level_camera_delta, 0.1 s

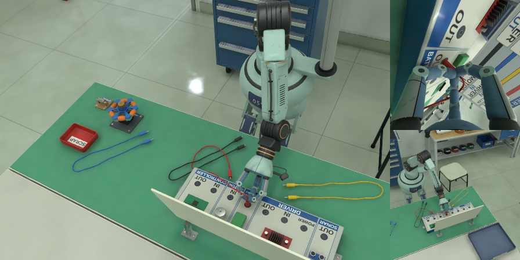R 69 1115 658, -42 56 -72, -26 -83 -49, 0, tips 0 -6 130, 8 3 135, -8 3 135. Base. Camera 1191, -7 75 66, 100 9 0

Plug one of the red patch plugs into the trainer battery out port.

R498516496504500498522t500514487i470484469m530485468
